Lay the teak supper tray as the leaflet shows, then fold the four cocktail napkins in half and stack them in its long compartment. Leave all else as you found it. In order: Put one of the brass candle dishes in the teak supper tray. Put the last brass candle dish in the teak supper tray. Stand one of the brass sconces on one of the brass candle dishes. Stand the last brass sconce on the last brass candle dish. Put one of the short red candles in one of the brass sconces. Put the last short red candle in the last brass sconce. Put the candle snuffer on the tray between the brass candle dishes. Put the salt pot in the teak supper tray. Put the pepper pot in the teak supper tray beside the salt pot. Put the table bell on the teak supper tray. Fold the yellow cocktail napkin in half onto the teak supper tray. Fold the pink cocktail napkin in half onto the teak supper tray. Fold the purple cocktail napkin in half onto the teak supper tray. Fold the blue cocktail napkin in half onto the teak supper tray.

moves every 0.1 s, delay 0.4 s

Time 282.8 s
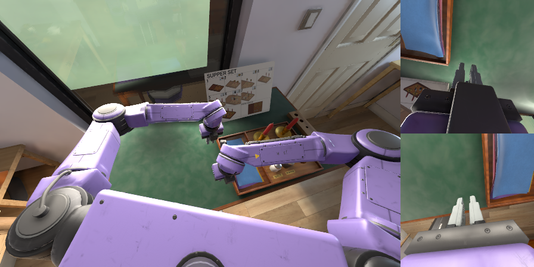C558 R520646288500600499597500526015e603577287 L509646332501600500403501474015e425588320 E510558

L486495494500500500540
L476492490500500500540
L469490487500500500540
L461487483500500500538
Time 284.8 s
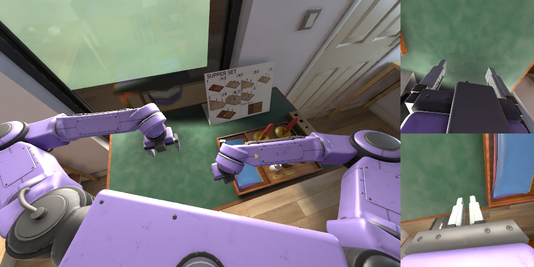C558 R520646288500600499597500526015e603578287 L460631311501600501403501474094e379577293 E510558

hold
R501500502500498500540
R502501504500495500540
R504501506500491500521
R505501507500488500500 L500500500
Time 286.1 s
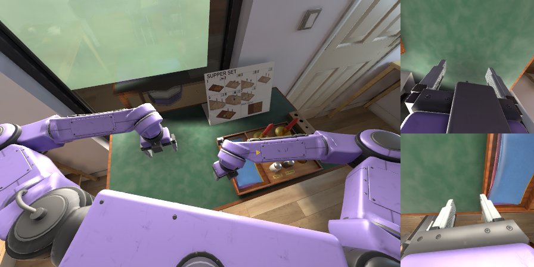C558 R522647292500600499590500544057e604576286 L458630311500600500403500474094e377576290 E510558

R506501510500484500500
R506502510500484500500
R506501510500483500500
R507502510500484500500
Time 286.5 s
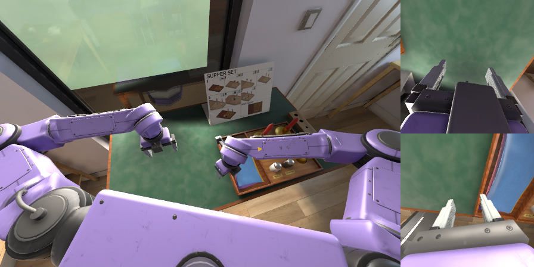C558 R524647295499600499581501559057e606574285 L458630311500600500403500474094e377576290 E510558

R507501510500484500500
R507502510500484500500
R507502510500484500500
R507502510500484500500
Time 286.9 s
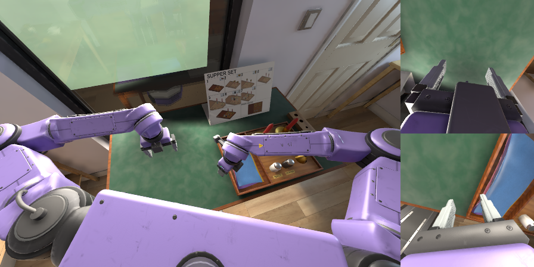C558 R526648298500600499569501572057e606572284 L458630311500600500403500474094e377576290 E510558

R506502510500484500500
R506502510500484501500
R506503510501483501500
R507504510501484500500
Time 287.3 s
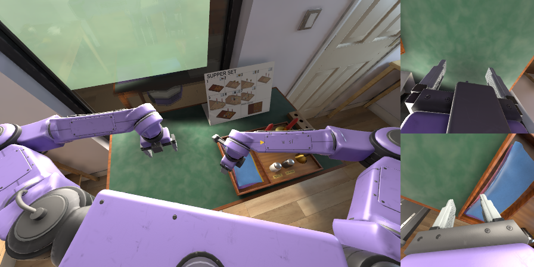C558 R528648301500600499556501583057e607571284 L458630311500600500403500474094e377576290 E510558

R507504509500484500500
R506505509500484500500
R506505508500484500500
R506505509500484500500
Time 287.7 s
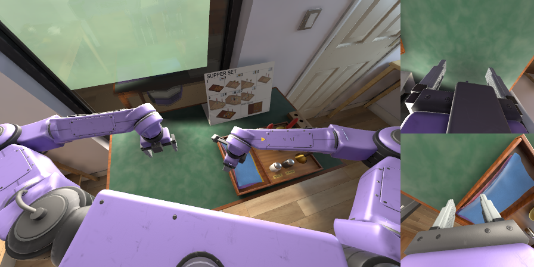C558 R530649304499600499541501591057e608569283 L458630311500600500403500474094e377576290 E510558

R506505509500483500500
R506505509500484500500
R507505509500484500500
R507505509500484500500
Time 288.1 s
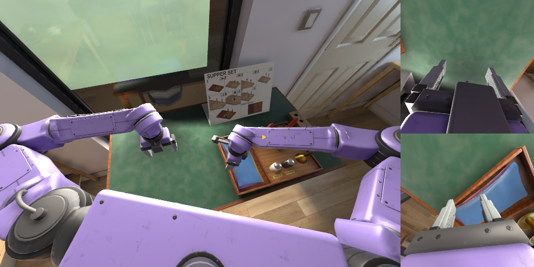C558 R532650307500600499525501597057e608568283 L458630311500600500403500474094e377576290 E510558

R507505509500484500500e503502498
R506505509500484500500
R506505509500484500500
R506505509501484500500
